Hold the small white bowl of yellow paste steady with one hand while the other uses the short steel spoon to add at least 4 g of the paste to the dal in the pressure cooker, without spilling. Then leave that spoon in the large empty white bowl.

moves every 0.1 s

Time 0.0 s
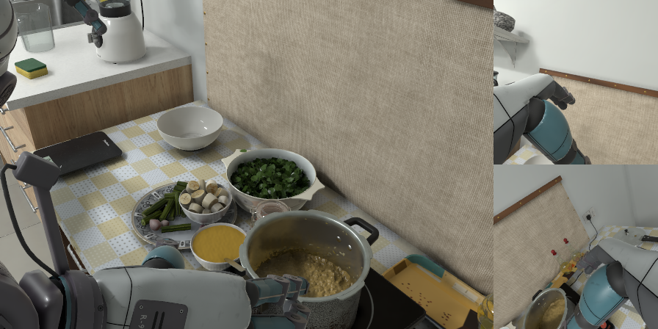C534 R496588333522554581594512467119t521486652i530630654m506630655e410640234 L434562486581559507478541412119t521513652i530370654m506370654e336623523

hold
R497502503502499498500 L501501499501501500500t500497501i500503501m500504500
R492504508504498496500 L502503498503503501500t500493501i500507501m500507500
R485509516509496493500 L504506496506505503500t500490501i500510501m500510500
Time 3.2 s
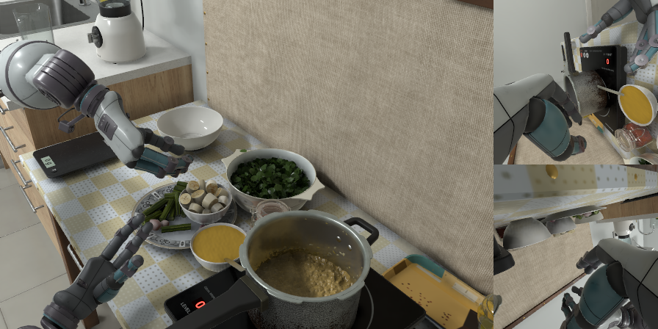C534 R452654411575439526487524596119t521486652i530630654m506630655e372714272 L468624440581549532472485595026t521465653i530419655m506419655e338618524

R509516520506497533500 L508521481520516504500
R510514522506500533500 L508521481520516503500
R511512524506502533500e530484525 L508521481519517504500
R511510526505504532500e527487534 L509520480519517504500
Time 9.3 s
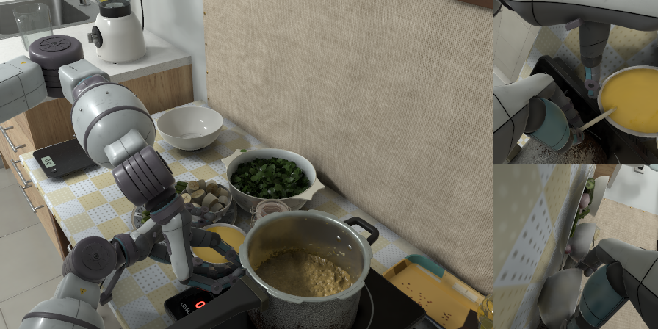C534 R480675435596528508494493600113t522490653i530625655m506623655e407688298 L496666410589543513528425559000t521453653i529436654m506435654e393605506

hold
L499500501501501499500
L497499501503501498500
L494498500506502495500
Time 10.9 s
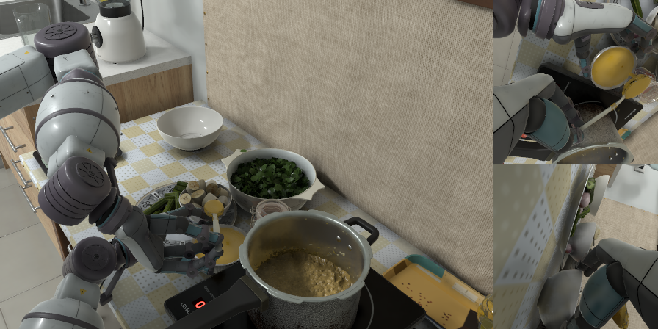C534 R480675434596527507495493600113t522489653i530623656m506623655e406688298 L486643402599511512510401509000t522452653i530435655m506436654e402595498

hold
hold
hold
hold
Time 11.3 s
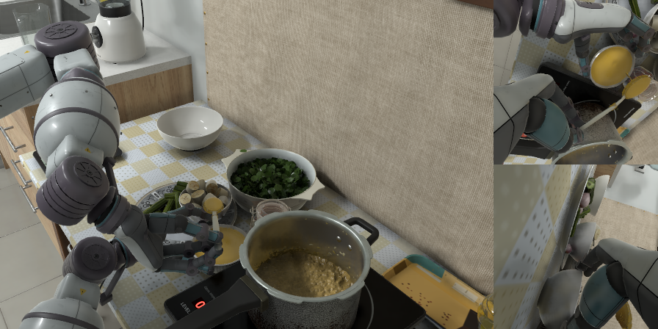C534 R480675434596528507495493600113t522489653i530623656m506623655e406688298 L486643402599511512510401508000t522452653i530435655m506436654e402594498

L500500500
hold
hold
hold
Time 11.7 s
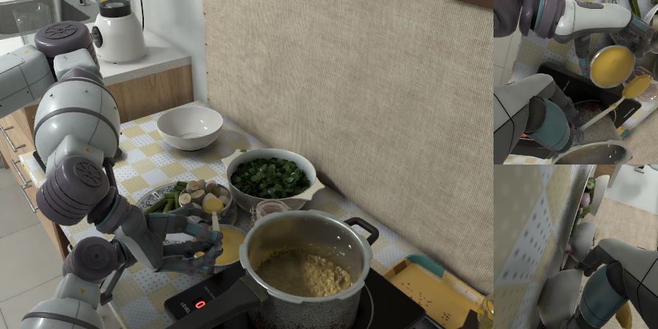C534 R480675434596528507495493600113t522489653i530623656m506623655e406688298 L486643402599511512510401508000t522452653i530435655m506436654e402594498

hold
hold
hold
hold
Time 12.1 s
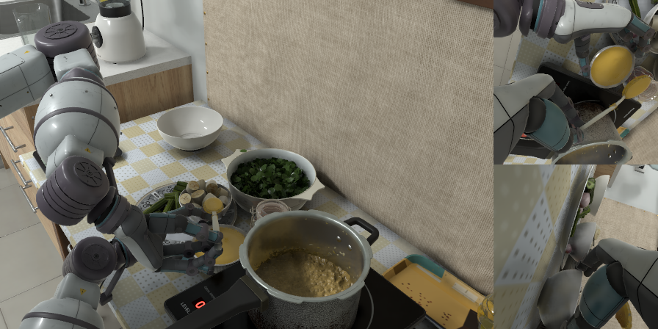C534 R480675434596528507495493600113t522489653i530623656m506623655e406688298 L486643402599511512510401508000t522452653i530435655m506436654e402594498

hold
hold
hold
hold
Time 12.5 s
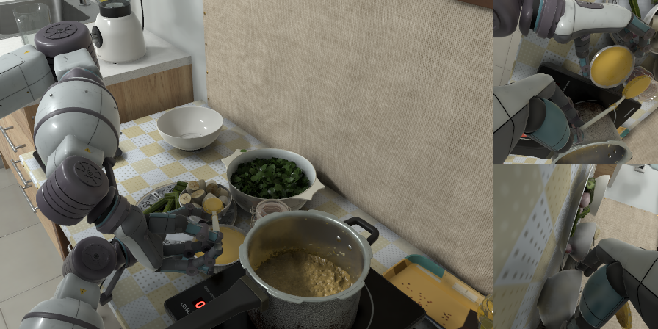C534 R480675435596528507495493600113t522489653i530623656m506623655e406688298 L486643402599511512510401508000t522452653i530435655m506436654e402594498

hold
hold
hold
hold
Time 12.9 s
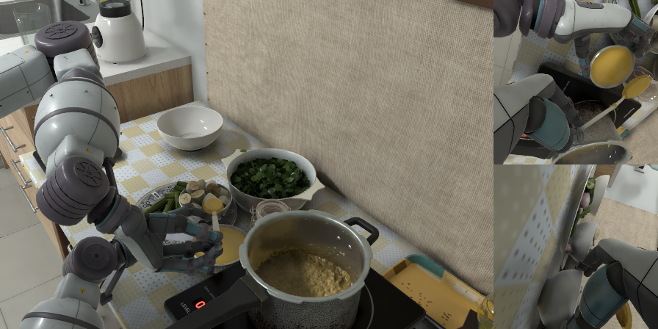C534 R480675435596528507495493600113t522489653i530623656m506623655e406688298 L486643402599511512510401508000t522452653i530435655m506436654e402594498

hold
hold
hold
hold
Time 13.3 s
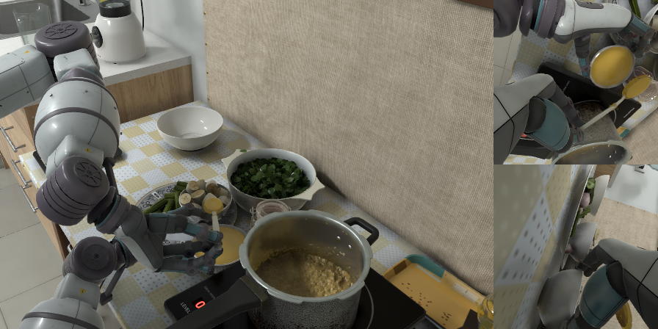C534 R480675435596528507495493600113t522489653i530623656m506623655e406688298 L486643402599511512510401508000t522452653i530435655m506436654e402594498

L501495500e500501500
L501488500e499498500
L502479499e499495500
L504471497
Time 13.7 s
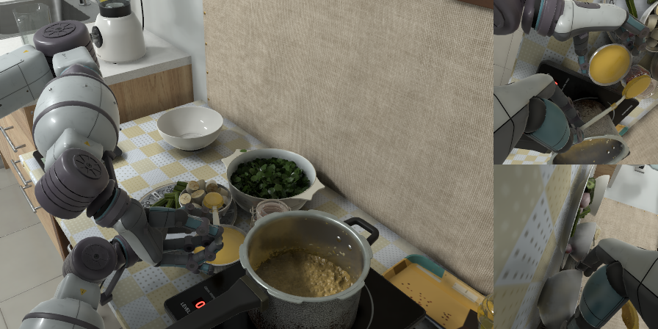C534 R480675435596528507495493600113t521489653i530623656m506623655e407688298 L486639402599511512510401508000t522452653i530435655m506436654e402594498

L509469493
L515472488499500499500
L523478482
L528485476i499516494m500503499e524489476
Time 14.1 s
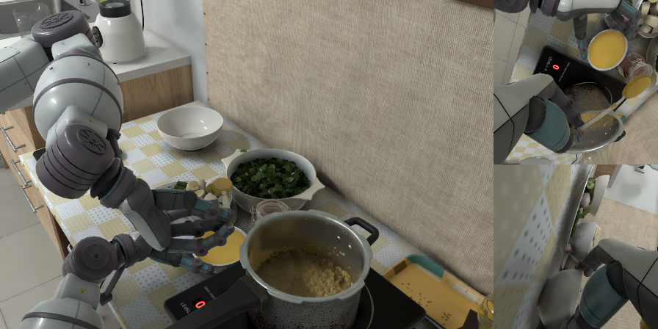C534 R480675435596527507495493600113t522489653i530623656m506623655e406688298 L493626397599510512509401510000t522452653i530435655m506436654e406587493

L533490469499500500500e529490469
L537494464498500500500e531492466
L539496461496500499500e530494465
L539496462493500498500e527498466
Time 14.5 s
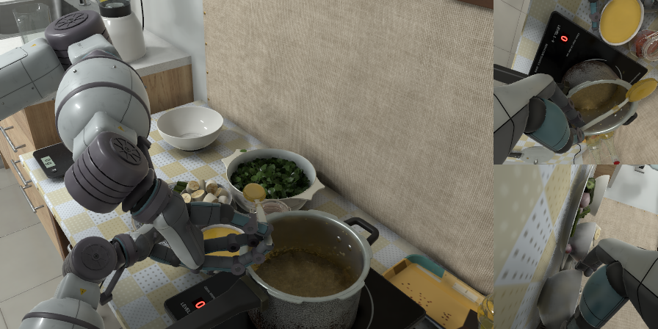C534 R480675435596527507495493600113t522489653i530622656m506623655e406688298 L508622382599511512509401513000t522453653i532436655m506435654e419583478

L537493465489501497500e520503475
L534491471484501497500e513507485
L527489482478501497500e503513501
L520488492474502497500e494517515
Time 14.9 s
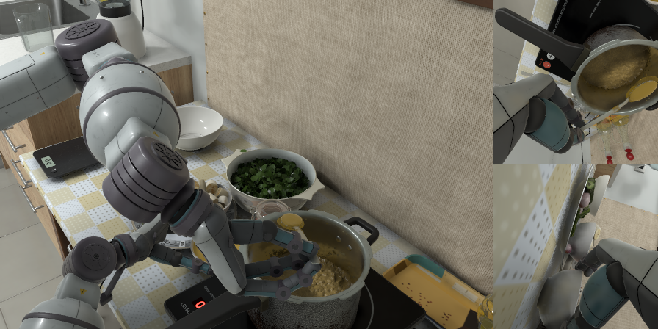C534 R480675434596528507495493600113t522489653i530623656m506623655e407688298 L523619370599510510506407536000t522453653i532436655m506435654e426586471

L512489504472503498500e485522528
L506489514470504499500e477526537
L502493521469506499500e469528544
L500495527469508499500e463528545
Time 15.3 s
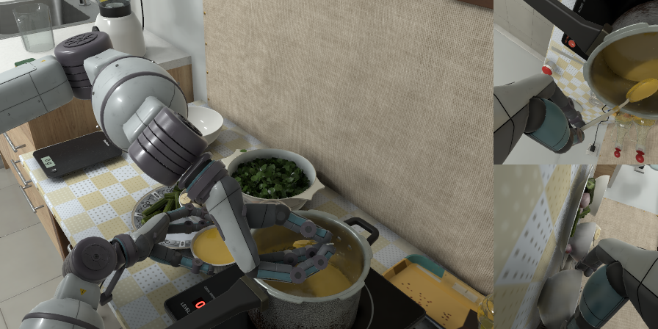C534 R480675434596528507495493600113t522489653i530623656m506623655e407689298 L527614373599511501507431572000t522453653i532437655m506435654e417596484

L498498532470509500500e460526543
L497498533471509501500e460522538
L497500529476508500500e466520530
L498500525480507500500e474516521
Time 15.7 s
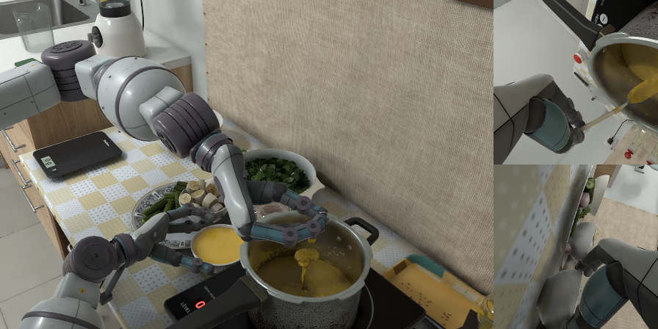C534 R480675435596527507495493600113t522489653i531623656m506623655e406688298 L526613385598509485518465592000t522453653i532437655m506434655e402605499

L498502520484506500500e481519515
L499498515488504499500e485514511
L499501509493502500500e493509505
Le497501502
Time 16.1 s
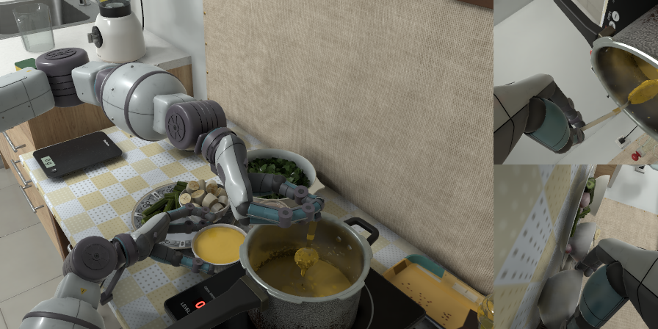C534 R480675435596527507495493600111t522490653i531622656m506623655e407688298 L526613391597506477523482596000t522453653i532437655m506434655e396610504

L499502501499500500500
Lt503480492i497514493m500505497
hold
hold
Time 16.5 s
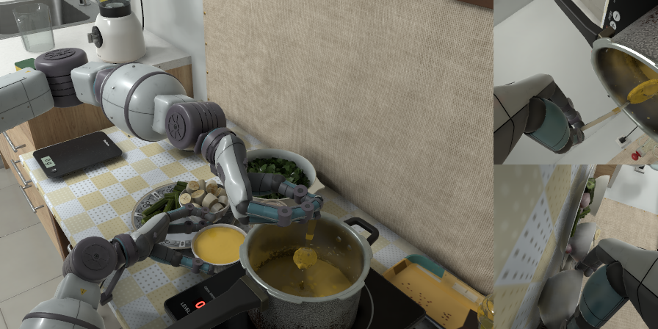C534 R480675435596528507495493600111t522490653i531622656m506623655e407688298 L525613392597506477523483596000t522453653i529437654m506435654e396611504

hold
hold
hold
hold
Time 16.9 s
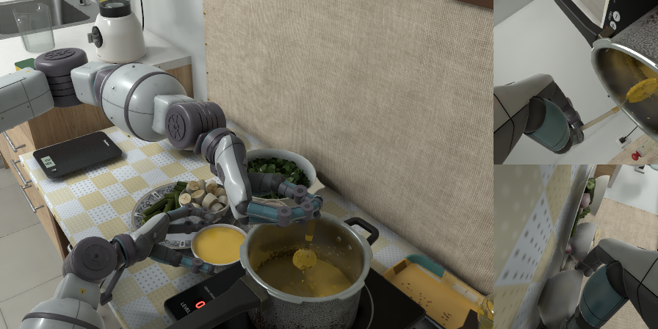C534 R480675435596528507495493600111t522490653i531622656m506623655e407688298 L525613392597506477523483596000t521452652i529436654m506435654e396611504

hold
L500500495504500500500e504489497
L501500490508499500500e506477495
L501499484513497499500e512471490
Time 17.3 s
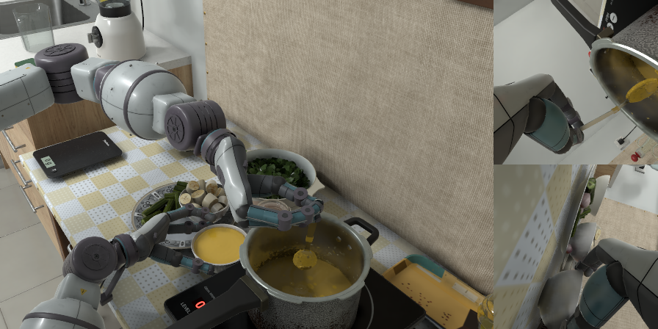C534 R480675435596528507495493600111t522490653i531622656m506623655e407688298 L526614390597507478523478595000t521452652i529436654m506435654e397606503

L501499481516496499500
L502500479519495500500
L503498473525493500500
L502500468530492500500e536472463
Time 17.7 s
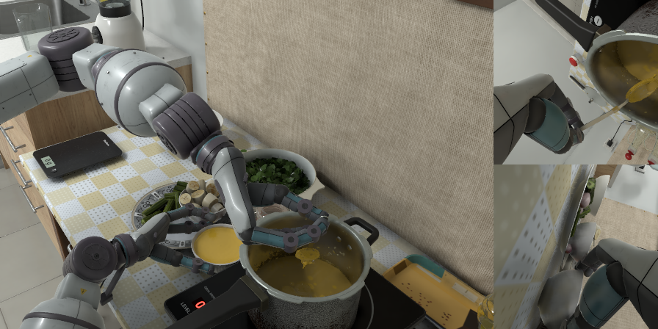C534 R480675435596527507495493600111t522490653i531622656m506623655e407689298 L527614381599510488516451585000t521452652i529436654m506435654e406595495

L500500468531492499500e536472459
L498504474531493499500
L495507482532494499500
R500500500 L491509490531495500500e521472462
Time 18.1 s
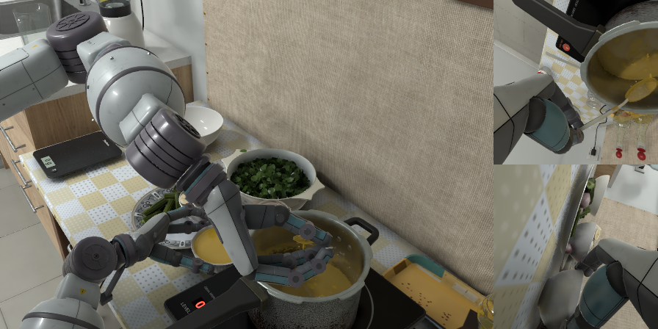C534 R480675435596527507495493600111t522490653i531622656m506623655e406688298 L526615370599510503507417555000t521452652i529436654m506435654e420582477

L484510500527496500500e512481475
L476511512523497500500
L467509526517498500500
L459508536511499501500e479499526
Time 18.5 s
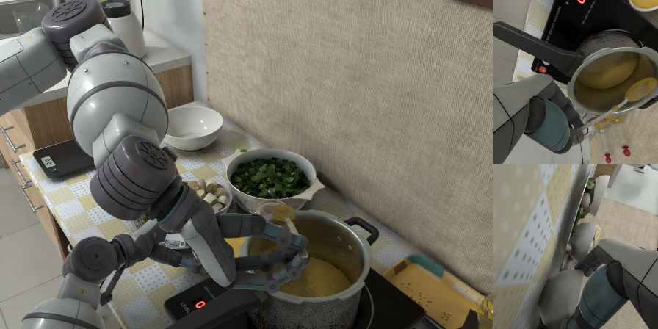C534 R480675434596528507495493600111t522491653i531622656m506623655e407688298 L516619375599506510503403524000t521452652i529436654m506435654e420575473

L455508543506499502500e470506539
L454509544503500503500e464511544
L454512542499500504500e460516545
L458516539495500506500e458522544
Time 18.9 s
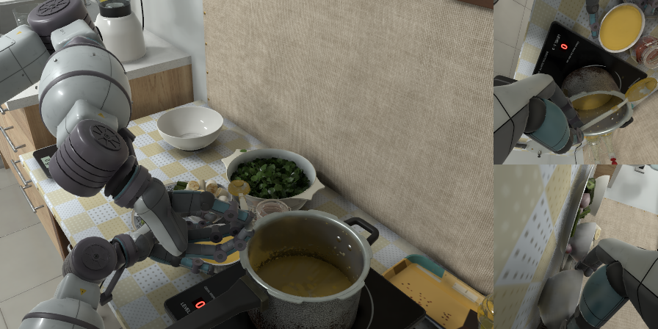C534 R480675434596528507495493600111t522491653i531622656m506623655e407688298 L497622393599508510506402520000t521452652i529436654m506435654e405580491

L467524533491501507500e460529539
L478533527488501508500e462532536
L489541519484501508500e467533529
L497544513482501508500
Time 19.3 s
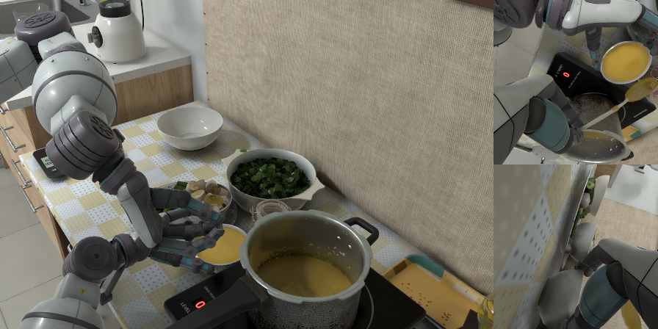C534 R480675435596528507495493600111t522490653i531622656m506623655e407688298 L487636405598520506516408537000t521452652i529436654m506435654e389593506

L503541510483501507500
L506536508485501507500
L507531506488500507500
L508525505491500506500t502480492i500514494m501505498
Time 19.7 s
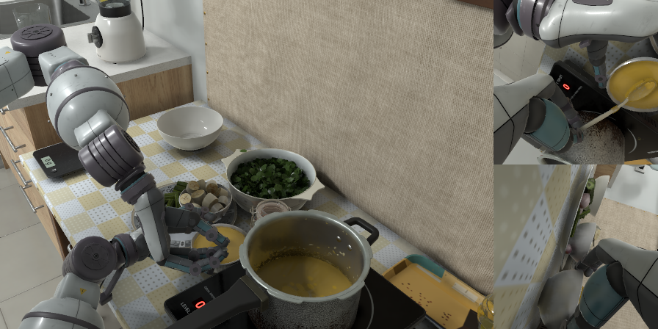C534 R480675435596528507495493600111t522490653i531622656m506623655e406688298 L488651408596529501524420555000t521452652i529436654m506435654e382600511

L507520504494500505500
L505516504497500505500
L505513504500500504500
L504510502502500503500e506503498
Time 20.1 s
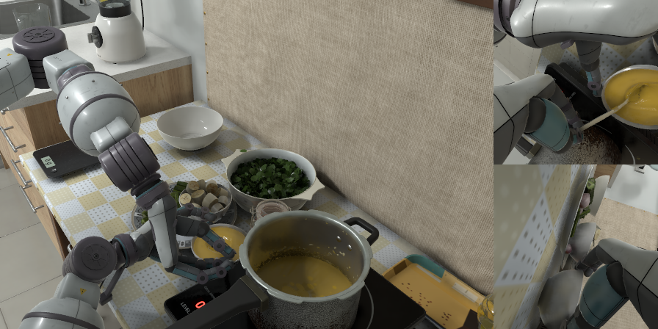C534 R480675435596528507495493600111t522490653i531622656m506623655e406688298 L491660410593537499530426560000t521452652i528436654m506434654e383601511

L503507502503499502500e506501497
L502506501504498501500e508499496
L502505499507497498500
L500505497511496496500
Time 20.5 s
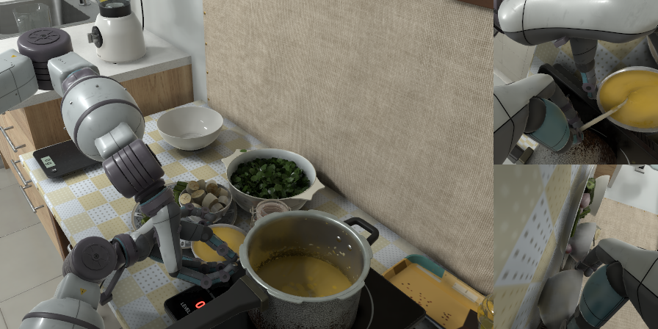C534 R480675435596528507495493600111t522491653i531622656m506623655e407688298 L492663411593537504529422556000t521452652i528436654m506435654e387601509

L497502496514497494500
L494499494517498492500
L491493491518500492500
L490486489518503492500
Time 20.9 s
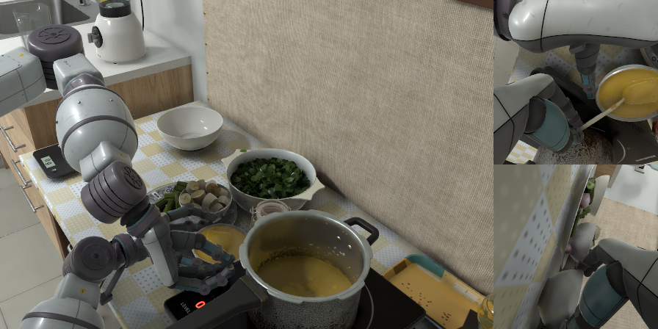C534 R480675435596528507495493600111t522491653i531622656m506623655e407688298 L490662408596525513519409537000t521452652i528435655m506435654e395598504

L491478489517504493500e517489486
L492471489515503494500
L494467490512503496500
L496469492510502497500
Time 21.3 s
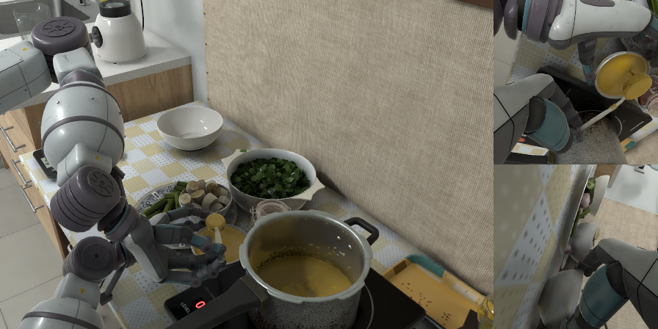C534 R480675435596528507495493600111t522491653i531622656m506623655e406688298 L487650404598514512512402515000t521452652i528435655m506435654e401592499

L497476495507501498500
L498486497504501498500
L500493499
hold
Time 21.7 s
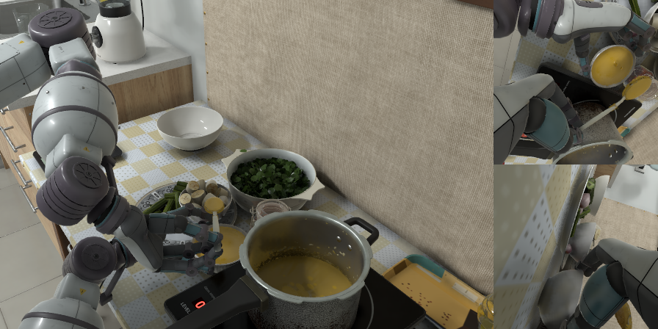C534 R480675435596528507495493600111t522490653i531622656m506623655e406688298 L486643402599510511509401508000t521452652i528435655m506435654e402587497

L500500500
hold
hold
hold
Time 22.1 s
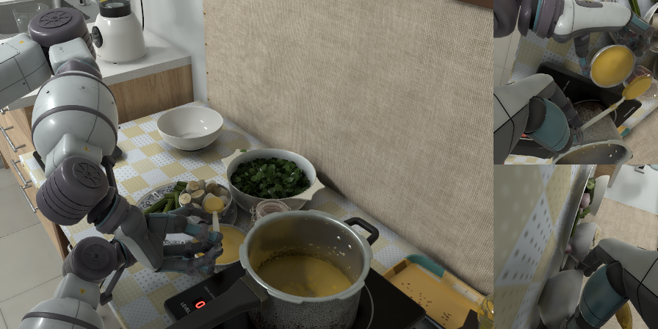C534 R480675435596528507495493600111t522491653i531622656m506623655e406688298 L486643402599510511509401508000t521452652i528435655m506435654e402587497

hold
hold
hold
hold
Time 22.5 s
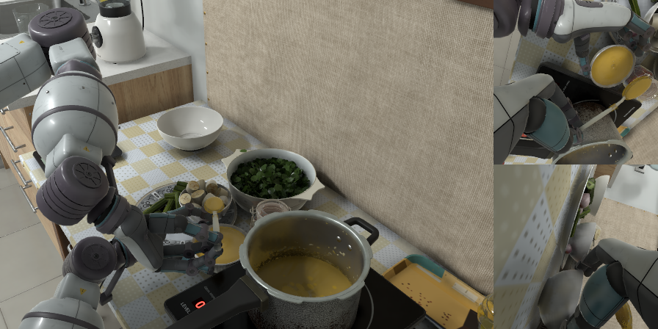C534 R480675435596528507495493600111t522491653i531622656m506623655e406688298 L486643402599510511509401508000t521452652i528435655m506435654e402587497

hold
hold
hold
hold
